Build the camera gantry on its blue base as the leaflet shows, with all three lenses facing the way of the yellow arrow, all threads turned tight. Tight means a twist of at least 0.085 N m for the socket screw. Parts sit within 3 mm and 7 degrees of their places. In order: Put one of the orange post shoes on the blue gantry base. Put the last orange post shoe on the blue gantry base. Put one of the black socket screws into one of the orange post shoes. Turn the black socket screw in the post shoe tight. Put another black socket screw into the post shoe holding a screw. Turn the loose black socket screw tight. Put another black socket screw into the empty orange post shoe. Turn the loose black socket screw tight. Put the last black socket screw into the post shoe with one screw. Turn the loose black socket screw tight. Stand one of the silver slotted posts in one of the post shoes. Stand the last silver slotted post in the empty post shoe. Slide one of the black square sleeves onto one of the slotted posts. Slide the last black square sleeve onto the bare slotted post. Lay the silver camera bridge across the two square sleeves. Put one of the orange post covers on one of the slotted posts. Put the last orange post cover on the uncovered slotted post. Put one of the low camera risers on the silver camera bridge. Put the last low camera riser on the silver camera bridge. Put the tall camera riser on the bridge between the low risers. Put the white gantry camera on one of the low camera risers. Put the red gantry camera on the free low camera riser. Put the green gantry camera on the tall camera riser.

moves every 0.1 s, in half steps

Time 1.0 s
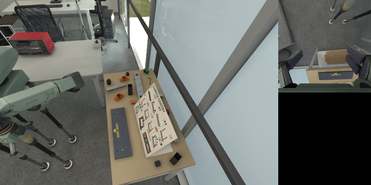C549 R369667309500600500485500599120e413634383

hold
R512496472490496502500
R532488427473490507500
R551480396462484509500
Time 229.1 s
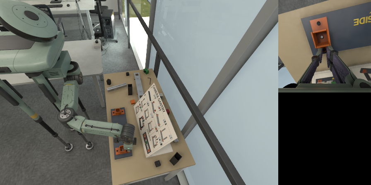C549 R491726322500600500492500600010e404673346

R502502499502570499500
R499500496502608499500e500498500
R499500496502608499500
R499500498500572500500
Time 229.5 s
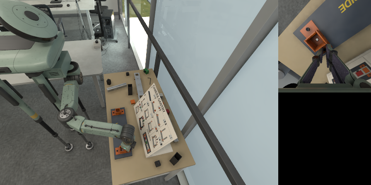C549 R491726321500600500553500585009e404673346

R501500502500520500510
R502500503500458500503e498494501
R505500507500408500500
R502500506500388500500
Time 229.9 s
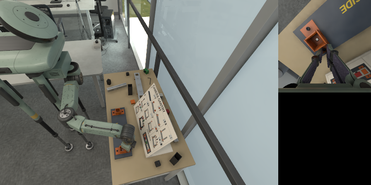C549 R491726322500600500532500595012e404672346

R502500506500390500500e497500500
R501500504500432500500
hold
hold
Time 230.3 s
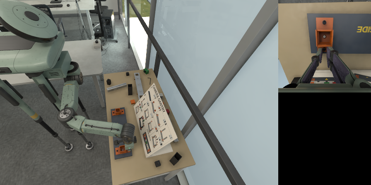C549 R491726323500600500479500598012e404672346

hold
R500500497502550499488
R501500494502598499500e503498500
R498502494500612500500
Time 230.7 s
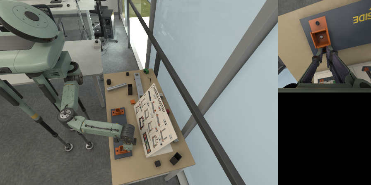C549 R491726322500600500515500599009e404673346

R498500497500606500500
R497500500501570502500e500498500
R498500501501520502503
R501500504500458500500
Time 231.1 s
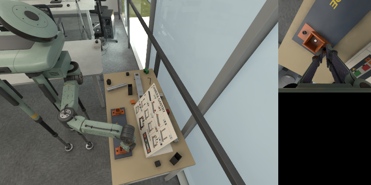C549 R491726321500600500561500579010e405672346

R503500508502408499500e500502500
R502500506500386500500e500496500
R502500506500400500487
R500500500500482500500
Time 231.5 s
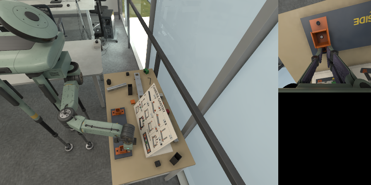C549 R491726322500600500493500600012e404673346

R499500496500568500500e500500500
R498500497500608500500
R498500497500608500500e500496500
R499500498502572499500
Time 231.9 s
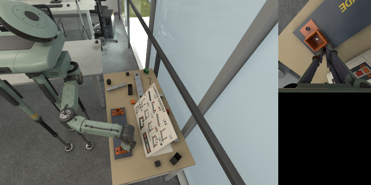C549 R491726321500600500552500585009e404673346

R498500501500520500510
R501500504501458502503
R503500508501410502500e501502502
R502500506500388500500e500496500
